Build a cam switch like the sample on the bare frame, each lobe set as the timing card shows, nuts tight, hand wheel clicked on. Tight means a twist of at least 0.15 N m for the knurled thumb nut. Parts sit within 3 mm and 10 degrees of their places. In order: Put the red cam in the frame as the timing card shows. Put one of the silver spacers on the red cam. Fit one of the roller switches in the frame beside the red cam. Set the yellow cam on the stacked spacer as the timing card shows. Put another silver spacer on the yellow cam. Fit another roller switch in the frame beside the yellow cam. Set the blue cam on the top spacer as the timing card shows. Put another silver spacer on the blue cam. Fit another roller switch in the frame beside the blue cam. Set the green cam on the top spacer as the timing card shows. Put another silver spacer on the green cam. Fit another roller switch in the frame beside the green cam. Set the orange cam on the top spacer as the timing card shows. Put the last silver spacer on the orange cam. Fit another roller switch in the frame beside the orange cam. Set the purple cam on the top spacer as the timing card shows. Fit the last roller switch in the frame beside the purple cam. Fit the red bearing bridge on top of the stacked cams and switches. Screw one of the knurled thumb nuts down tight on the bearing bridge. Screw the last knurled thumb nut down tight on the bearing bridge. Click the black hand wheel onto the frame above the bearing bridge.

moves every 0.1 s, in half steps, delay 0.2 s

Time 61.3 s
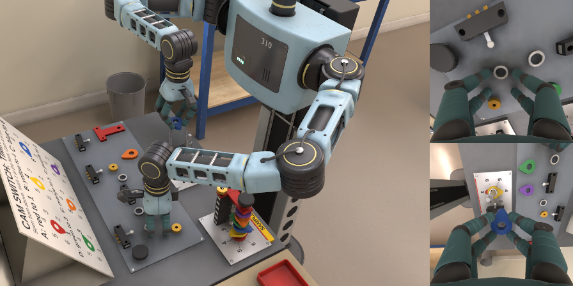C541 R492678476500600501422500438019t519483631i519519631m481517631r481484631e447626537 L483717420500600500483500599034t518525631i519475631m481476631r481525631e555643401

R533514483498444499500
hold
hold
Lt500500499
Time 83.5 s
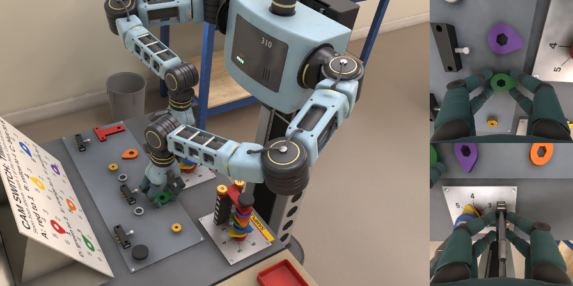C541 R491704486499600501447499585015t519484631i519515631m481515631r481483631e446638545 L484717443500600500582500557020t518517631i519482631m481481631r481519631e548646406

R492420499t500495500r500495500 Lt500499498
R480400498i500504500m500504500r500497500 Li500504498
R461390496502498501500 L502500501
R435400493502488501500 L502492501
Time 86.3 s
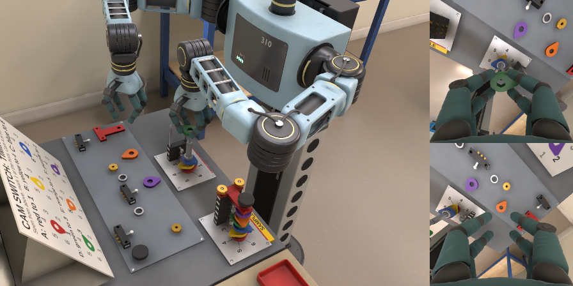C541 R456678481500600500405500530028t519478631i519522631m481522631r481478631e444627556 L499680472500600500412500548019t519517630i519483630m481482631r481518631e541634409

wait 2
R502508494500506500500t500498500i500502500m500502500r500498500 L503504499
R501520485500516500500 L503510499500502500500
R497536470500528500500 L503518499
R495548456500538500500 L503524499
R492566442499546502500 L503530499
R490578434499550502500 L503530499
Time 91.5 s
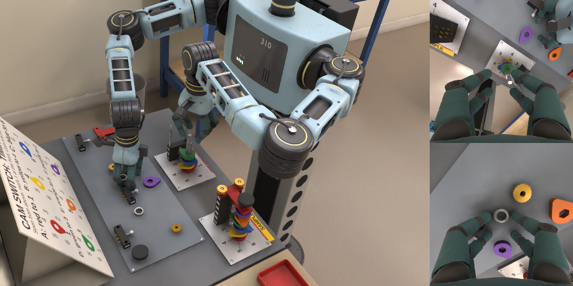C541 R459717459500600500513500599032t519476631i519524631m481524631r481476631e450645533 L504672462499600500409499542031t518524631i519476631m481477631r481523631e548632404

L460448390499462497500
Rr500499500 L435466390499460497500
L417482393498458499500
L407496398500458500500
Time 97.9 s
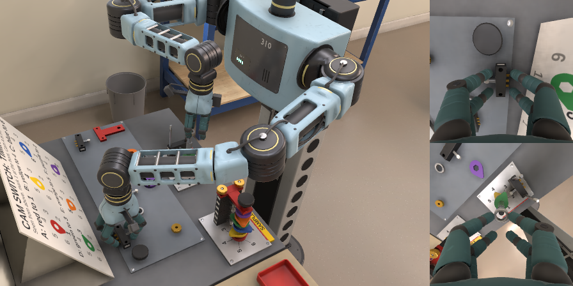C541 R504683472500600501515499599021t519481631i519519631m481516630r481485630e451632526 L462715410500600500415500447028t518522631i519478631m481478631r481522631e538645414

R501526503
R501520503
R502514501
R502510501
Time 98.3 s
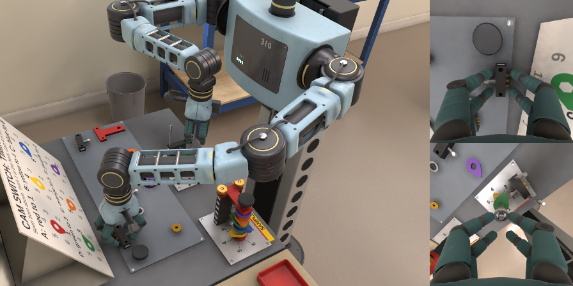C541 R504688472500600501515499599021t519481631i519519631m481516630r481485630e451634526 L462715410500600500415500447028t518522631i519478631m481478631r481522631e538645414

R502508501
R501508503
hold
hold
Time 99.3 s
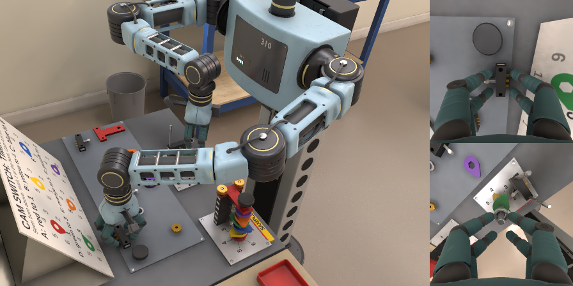C541 R504690472500600501515499599021t519481631i519519631m481516630r481485630e451635526 L462715410500600500415500447028t518522631i519478631m481478631r481522631e538645414

R501542503
R499538502t500501500i500496499
R501530503
R502518501
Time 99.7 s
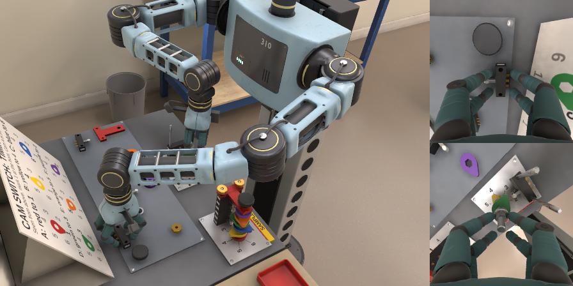C541 R504696472500600501515499599021t519481631i519519631m481516630r481485630e451638526 L462715410500600500415500447028t518522631i519478631m481478631r481522631e538645414

hold
hold
hold
R501496503i500498499 L502500501t500496501i500506500m500504501r500494500
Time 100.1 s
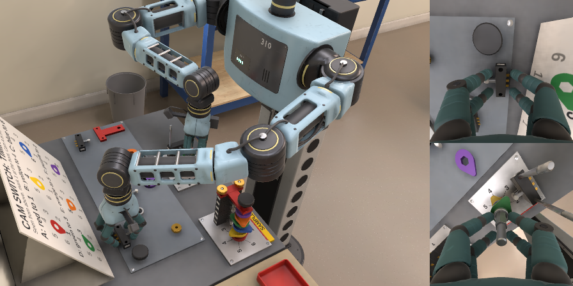C541 R504699472500600501515499599021t519481631i519518631m481516630r481485630e452639526 L462715410500600500415500447028t518522631i519478631m481478631r481522631e538645414

R501492503t500501500i500499500 L502502501
R499480502t500499500i500501500m500501500r500499500 Lt500495500i500506500m500504500
R497466503t500497500i500503500m500504500r500496500 Lt500494500i500506500m500505500r500494500
R490444505t500494500i500505500m500506500r500494500 Lt500494500i500506500m500506500r500494500
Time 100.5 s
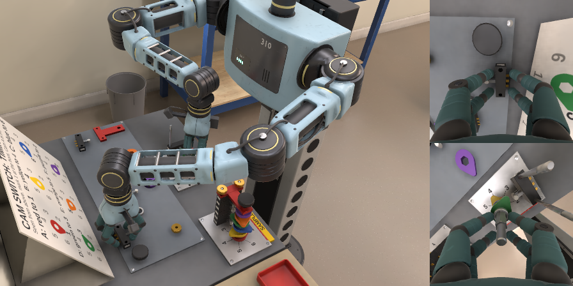C541 R504698472500600501515499599022t519481631i519519631m481516630r481485630e451639526 L462715410500600500415500447021t518519632i519482631m481481631r481518631e538645414

R477426511i500506500m500508501r500492501 Lt500494500i500501500
R449416521 Lt500497499i500504499m500503499r500497499
R422416531500504500500m500505501r500495501 L503498503t500494497i500510496m500508497r500492497
R396430541500518500500 L504492508t500493496i500514494m500511495r500489495
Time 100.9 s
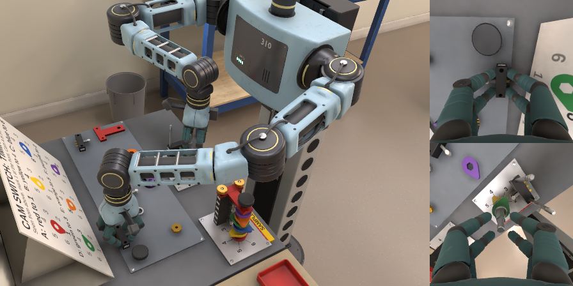C541 R501689473500600500515500599032t519475631i519523631m481522630r481479630e449634530 L462715410500600500415500447015t518515632i519484632m481483632r481515632e538645414

R381446547500534500500 L506482513
R372462550500548500500 L511468525i500512495
R367472551500558500500 L518458540i500511496r500490496
R367480553502564501500 L526450561500508500500
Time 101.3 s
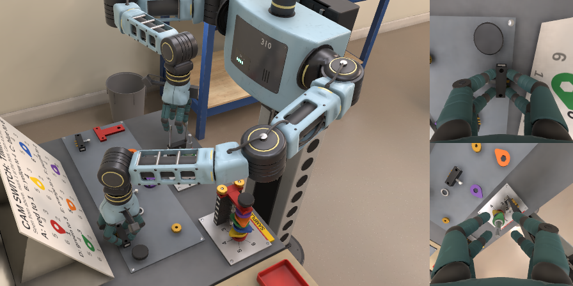C541 R484678479500600499526500597034t519475631i519525631m481525631r481475631e445630546 L462714411500600500415500447013t518515631i519485631m481484631r481514631e539644413

R369486552502566501500 L534446581501518498500
R381496547502566501500 L541442598501538498500
R398506542501564503500 L547440612501558498500
R427516531501554503500 L550440622501572498500
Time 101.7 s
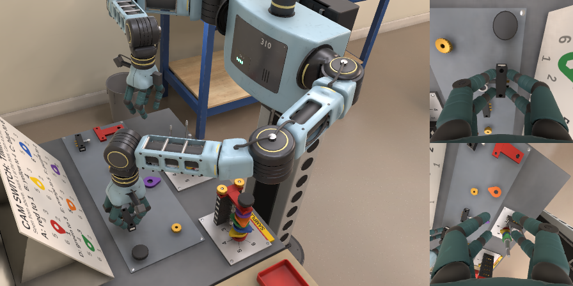C541 R462675487501600499558500582034t519475631i519525631m481525631r481475631e444629562 L466706421499600500412499452013t518515631i519485631m481484631r481514631e543641409

R453522520501540503500 L553440625501580498500
R476518509499524502500 L555442628501582498500
L555442628501584498500
L556444630503584499500
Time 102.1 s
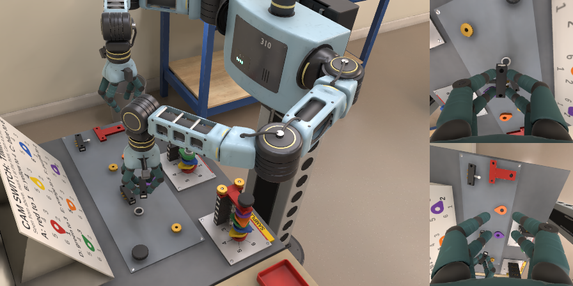C541 R450677491500600500579500562034t519475631i519525631m481525631r481475631e445630568 L474696441499600499401499490013t518515631i519485631m481484631r481514631e543637408

L556446630501584498500e466470527
Re497494497 L556448630501584498500e458474537
L553448627501584498500e454474544
L550454616501582498500
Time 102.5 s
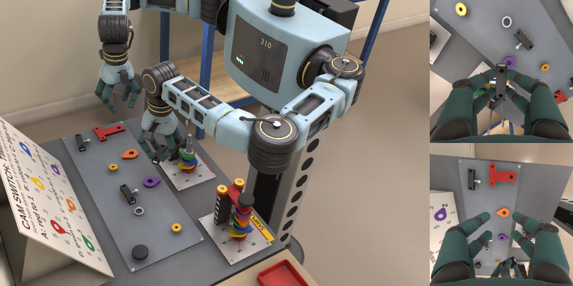C541 R449678491500600499581500559034t519475631i519525631m481525631r481475631e445631568 L482687462499600499407499537013t518515631i519485631m481484631r481514631e538633411

L543460600503580499500
L536472577503566499500
L526482555503550499500
L515490530503530499500
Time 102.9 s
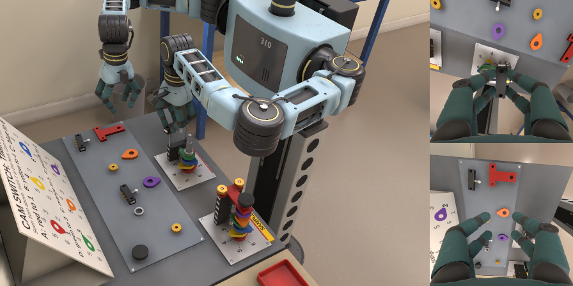C541 R449678492500600499581501559034t519475631i519525631m481525631r481475631e445630568 L490679482499600499437500577013t518515631i519485631m481484631r481514631e531630418

L508496515
hold
hold
R504498501
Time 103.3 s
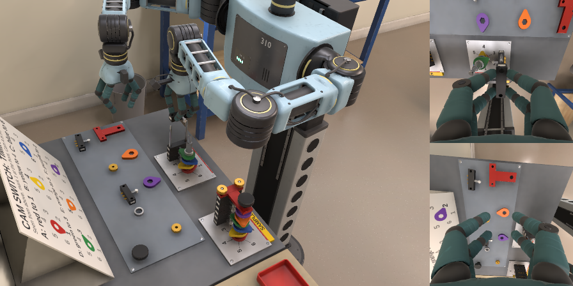C541 R449678491500600499581501559034t519475631i519525631m481525631r481475631e445630568 L492678486500600500447500585013t518515631i519485631m481484631r481514631e530629420

hold
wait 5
L501506496499498502500
L498512493499496502500
L498516493
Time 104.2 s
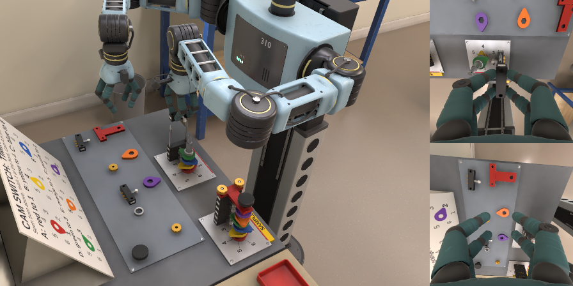C541 R449678492500600499581501559034t519475631i519525631m481525631r481475631e445630568 L492678486500600500447500585013t518515631i519485631m481484631r481514631e530629420

L497516495500498500500
L501514498
L503512499
L504512499
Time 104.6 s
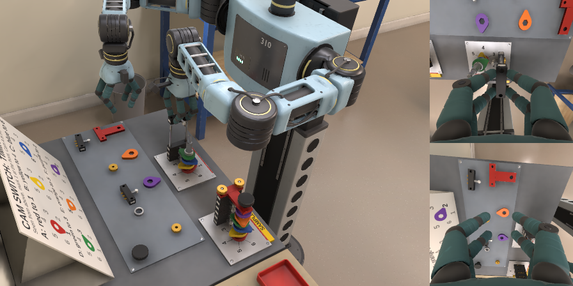C541 R449678492500600499581501559034t519475631i519525631m481525631r481475631e445630568 L491681485500600500446500584013t518515631i519485631m481484631r481514631e530631420

L503512499
L503514499
L503514499
L502514501
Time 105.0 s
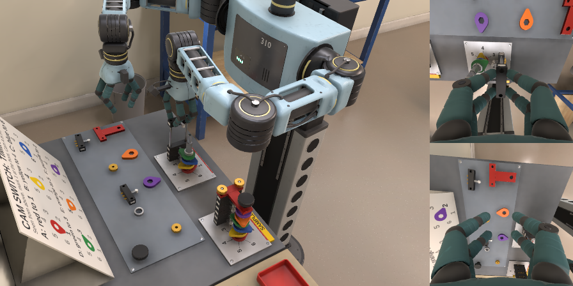C541 R449678492500600499581501559034t519475631i519525631m481525631r481475631e445630568 L491683485500600500446500584013t518515631i519485631m481484631r481514631e530632420

L502512501
L502510501
L504508499t500494498
hold
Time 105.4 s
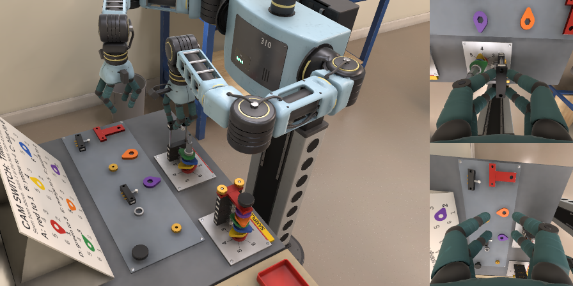C541 R449678492500600499581501559034t519475631i519525631m481525631r481475631e445630568 L491685485500600500446500584013t518515631i519485631m481484631r481514631e530633420

hold
L505500497
L505496497
hold
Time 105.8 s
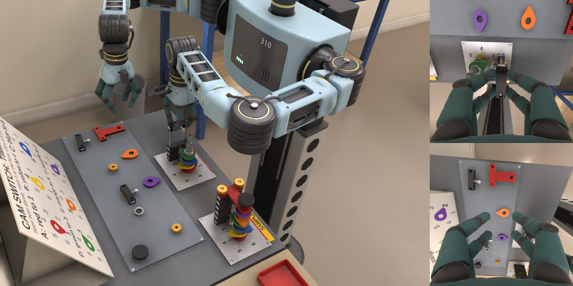C541 R449678492500600499581501559034t519475631i519525631m481525631r481475631e445630568 L491686485500600500446500584013t518515631i519485631m481484631r481514631e530633420

L504498501
hold
L502498501
L500498500
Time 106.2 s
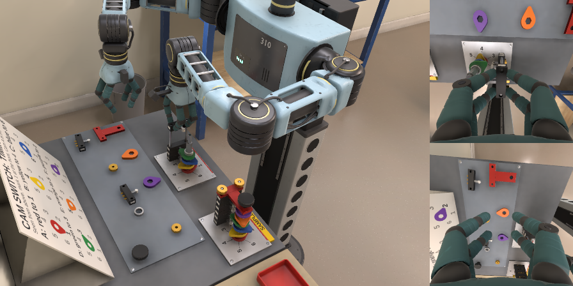C541 R449678492500600499581501559034t519475631i519525631m481525631r481475631e445630568 L491686485500600500446500584013t518515631i519485631m481484631r481514631e530633420

hold
L501500498
L503500497
hold
L504502499
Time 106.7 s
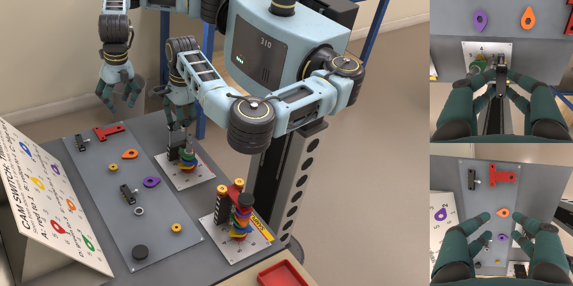C541 R449678492500600499581501559034t519475631i519525631m481525631r481475631e445630568 L491686485500600500446500584013t518515631i519485631m481484631r481514631e530633420

hold
hold
hold
hold
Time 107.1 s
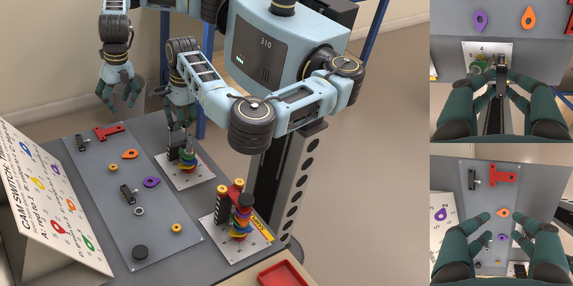C541 R449678492500600499581501559034t519475631i519525631m481525631r481475631e445630568 L491686485500600500446500584013t518515631i519485631m481484631r481514631e530633420

hold
hold
L504498499
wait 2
L503512499
L503528499
L503542499
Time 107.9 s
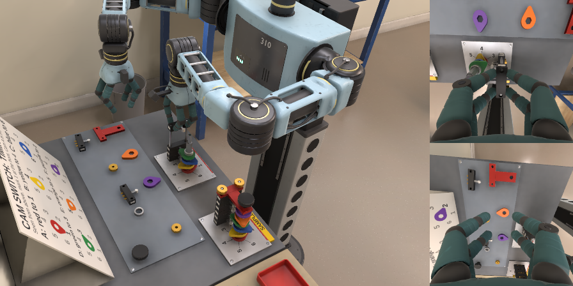C541 R449678492500600499581501559034t519475631i519525631m481525631r481475631e445630568 L491687485500600500446500584013t518515631i519485631m481484631r481514631e530633420

L504550499
L504552499
L504550499
L503542499
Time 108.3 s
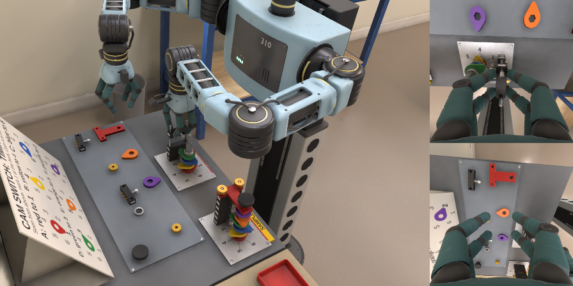C541 R449678492500600499581501559034t519475631i519525631m481525631r481475631e445630568 L491694485500600500446500584013t518515631i519485631m481484631r481514631e531637420

L504530499
L504518499
hold
hold
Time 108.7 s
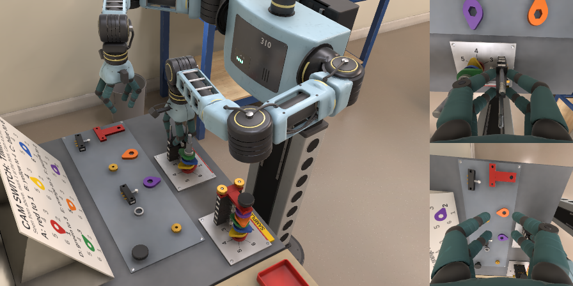C541 R449678492500600499581501559034t519475631i519525631m481525631r481475631e445630568 L491700485500600500446500584013t518515631i519485631m481484631r481514631e531639420

Lr500489496
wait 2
L503498499t500497499i500506498m500505498r500494498
L503494499t500499500i500500499m500501500r500501500
L503482499t500502500i500498500m500498500r500502500
L503468499t500504500i500496500m500496500r500504500
L503446497t500509500i500490500m500491500r500510500
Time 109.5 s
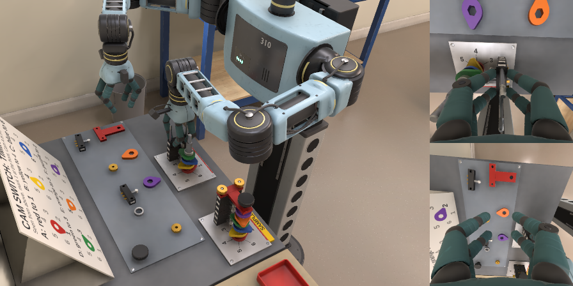C541 R449678492500600499581501559034t519475631i519525631m481525631r481475631e445630568 L491700485500600500446500584015t518516631i519484631m481484631r481515631e531639420

R503502499 L502426494t500509500i500491500m500493500
R505512497 L499416489t500505500i500494500r500506500
R511526493 L495416477
R516548489 L488436454498506499500
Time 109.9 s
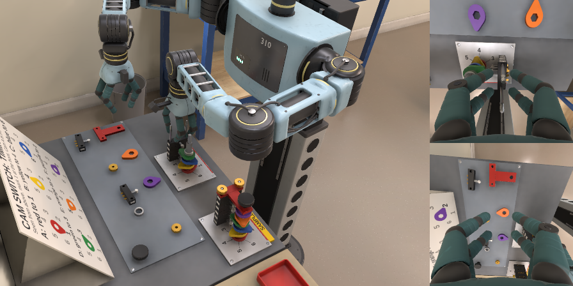C541 R449678492500600499581501559034t519475631i519525631m481525631r481475631e445630568 L491691485499600500446500584032t518525631i519476631m481477631r481524631e531634419

R523568482 L481460429500512500500
R528590478 L473486403500524500500
R533604475500500500500 L469508384500532500500
R533602477 L466530379498538499500
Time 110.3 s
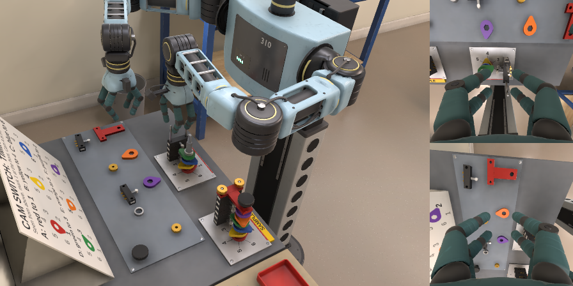C541 R452689489500600500581500559034t519474631i519525631m481525631r481475631e445634565 L488681474500600500451500587033t518525631i519475631m481476631r481525631e535630414

R528592480 L468548380498540499500
R521570488 L469562384497542501500
R513550492 L470570387499542502500
R509528497 L471576391499542502500
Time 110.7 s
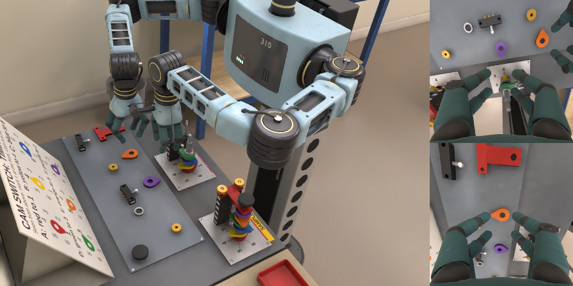C541 R456705485500600500581500559035t519474631i519525631m481525631r481475631e445641561 L482688454500600500472500596033t518525631i519475631m481476631r481525631e542633408

L473576398497540501500
R502504501 L476572412497540501500
L480564428497540501500
L487554449499534502500
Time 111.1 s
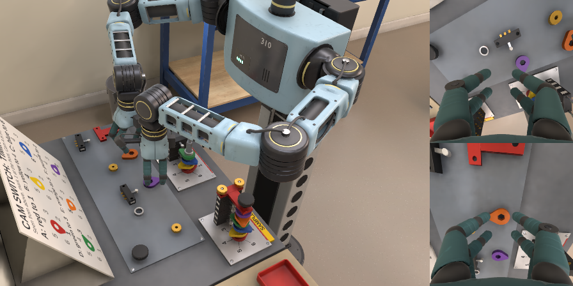C541 R457708485500600500581500559035t519474631i519525631m481525631r481475631e445642560 L478699439501600500492500600033t518525631i519475631m481476631r481525631e546638406

L494540468499526504500
L497524484
hold
hold
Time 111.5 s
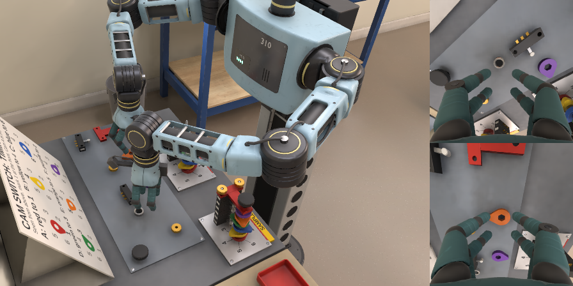C541 R457709485500600499581500559035t519474631i519525631m481525631r481475631e445642560 L475707431500600500511500599033t518525631i519475631m481476631r481525631e547641406

L502500501
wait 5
L501498503
hold
hold
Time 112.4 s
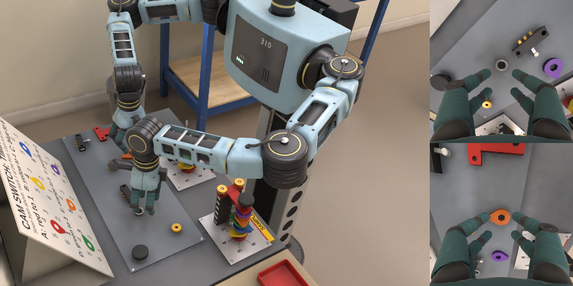C541 R457708485500600499581500559035t519474631i519525631m481525631r481475631e445642560 L475708430499600500512500599033t518525631i519475631m481476631r481525631e547641406

hold
L502500501
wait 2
R502506501 L502506501
R502514501 L502514501501500498500
R502522501 L502522501
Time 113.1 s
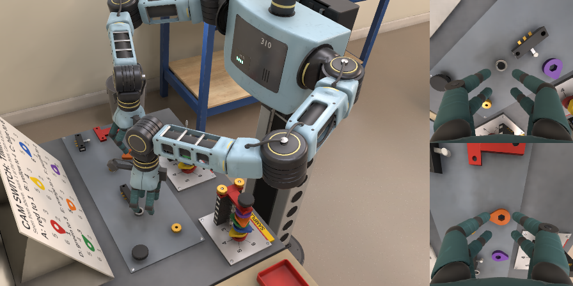C541 R457709485500600499581500559035t519474631i519525631m481525631r481475631e445642560 L475708430499600500512500599033t518525631i519475631m481476631r481525631e547641406

R503526499502500501500 L500528500
R504528499 L500530500
R504530501 L502530501
R502528501500500500500 L502528501
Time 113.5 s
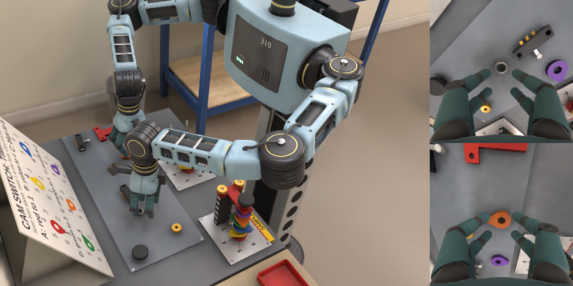C541 R457714485500600500581500559035t519474631i519525631m481525631r481475631e446644559 L474714430501600500512500599033t518525631i519475631m481476631r481525631e546643407

R502524501 L502524501
R502514501 L502516501
hold
R502504501r500499500
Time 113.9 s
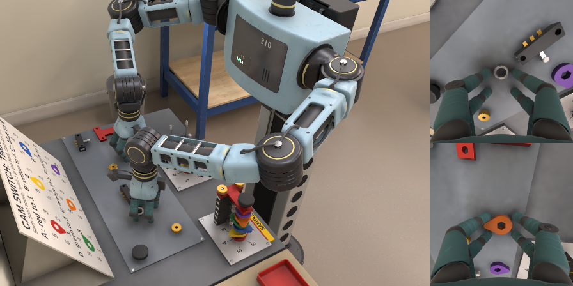C541 R457717485500600500581500559034t519475631i519525631m481525631r481475631e446646559 L474717430500600500512500599033t518525631i519475631m481476631r481524631e546645407

L503506499
hold
Ri500501500m500501500
Rt500512500i500489500m500489500r500511500
R502500501
Rt500509500i500491500m500491500r500509500
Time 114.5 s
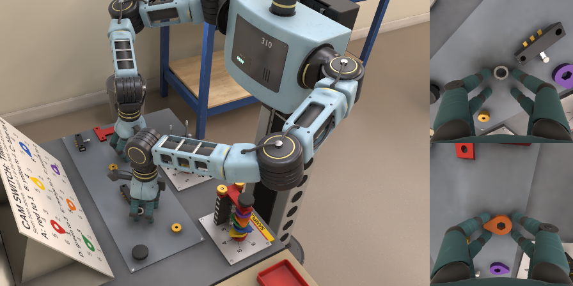C541 R457717485500600500581500559032t519476631i519524631m481524631r481476631e446646559 L474717430500600500512500599033t518525631i519475631m481476631r481524631e546645407

Rt500502498i500495498m500495498r500505498
Rt500502498i500495497m500494497r500505497 Lm500499500
Ri500495498r500505498
R500500500m500495498 Lt501500500
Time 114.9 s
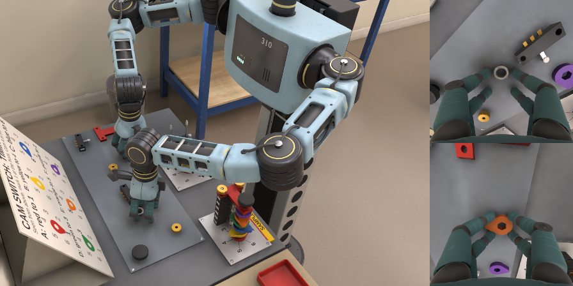C541 R457717485500600500581500559019t519482630i519517630m481518631r481482630e446646559 L474717430500600500512500599033t518525631i519475631m481476631r481524631e546645407

Ri500496499m500496499
R500494500
R503488499
R505474497e496484499
R509460497
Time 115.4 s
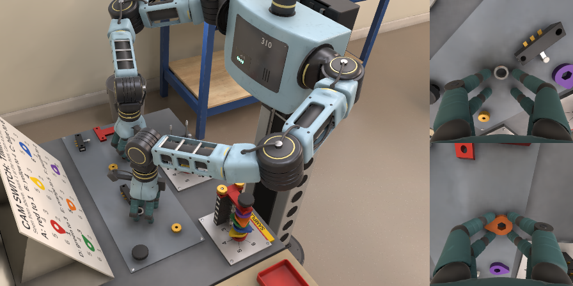C541 R457717485500600500581500559019t519482630i519517630m481518630r481482631e446645559 L474717430500600500512500599033t519525631i519475631m481475631r481525631e546645407

R516444495500494500500
R525430494500486500500 Lt499500500
R535416489500474500500
R545404485500462500500
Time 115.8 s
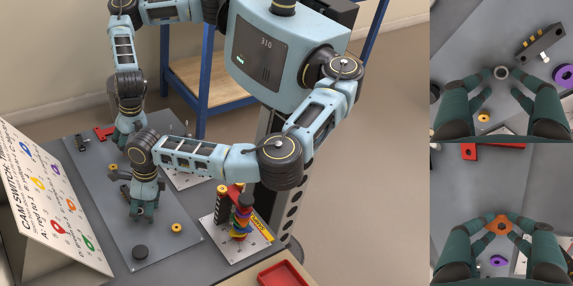C541 R459708484500600500579500561019t519482630i519517630m481518631r481482631e445642559 L474717430500600500512500599033t519525631i519475631m481475631r481525631e546645407

R556396483503452499500
R565392481503446499500
R577398477503442499500 Lm500500501
R589412473500442500500
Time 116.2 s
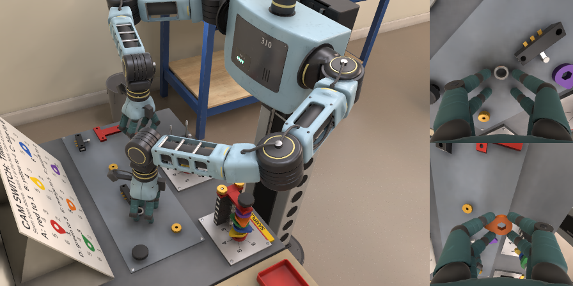C541 R466694482500600500565500576019t519482630i519517630m481518631r481482631e444636554 L474717430500600500512500599033t518524631i519475631m481475631r481525631e546645407

R600436470500442500500
R610460467501442498500e511476415
R609482469501442498500e518484413
R600494472501444498500e523496419
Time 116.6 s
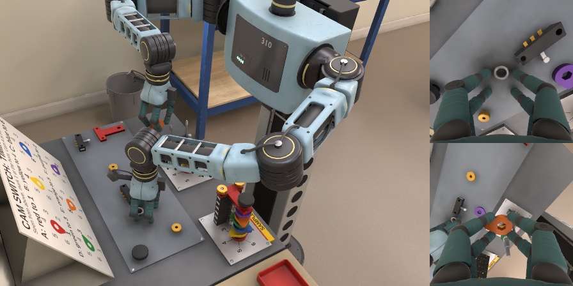C541 R481680478499600500537500593019t519482630i519517630m481518631r481482631e445631543 L474717430500600500512500599033t518525631i519476631m481476631r481525631e545645407

R579502478501450498500e519500437
R556508483500460500500e517504455 Lr500500499
R535510490500472500500 Lt501500500
hold
